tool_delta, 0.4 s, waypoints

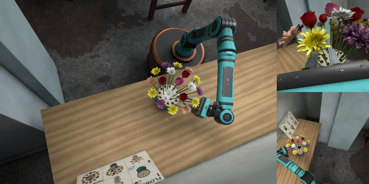R 381 927 329, -91 1 41, 40 -14 91, 29. Base. Camera 1968, 10 92 37, 99 -11 0

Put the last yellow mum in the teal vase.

R495500480500500500499 B500500500
